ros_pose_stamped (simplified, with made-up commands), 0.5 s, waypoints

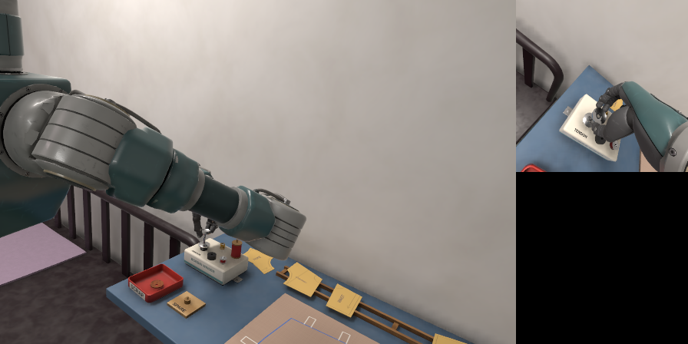R 550 -53 993, 2 0 -100, 99 -15 2, 29, tips 15 25 125, 24 69 125, 6 69 125, -10 41 61, -21 40 55. Base. Camera -248 -533 1471, 88 37 -29, 41 -90 11
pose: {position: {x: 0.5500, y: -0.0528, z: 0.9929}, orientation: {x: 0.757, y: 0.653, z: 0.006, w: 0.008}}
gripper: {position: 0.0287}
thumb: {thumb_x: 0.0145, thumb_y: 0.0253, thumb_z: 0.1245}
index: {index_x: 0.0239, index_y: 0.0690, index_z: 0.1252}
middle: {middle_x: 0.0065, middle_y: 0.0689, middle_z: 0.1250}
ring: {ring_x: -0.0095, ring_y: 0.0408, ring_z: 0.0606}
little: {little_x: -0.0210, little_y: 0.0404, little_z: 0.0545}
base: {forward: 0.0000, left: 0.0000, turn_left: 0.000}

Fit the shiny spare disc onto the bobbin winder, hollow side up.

pose: {position: {x: 0.5485, y: -0.0530, z: 0.9892}, orientation: {x: 0.757, y: 0.653, z: 0.006, w: 0.008}}
gripper: {position: 0.0142}
thumb: {thumb_x: 0.0155, thumb_y: 0.0293, thumb_z: 0.1235}
index: {index_x: 0.0234, index_y: 0.0674, index_z: 0.1244}
middle: {middle_x: 0.0064, middle_y: 0.0680, middle_z: 0.1251}
ring: {ring_x: -0.0096, ring_y: 0.0410, ring_z: 0.0606}
little: {little_x: -0.0206, little_y: 0.0404, little_z: 0.0543}
base: {forward: 0.0002, left: -0.0001, turn_left: 0.000}
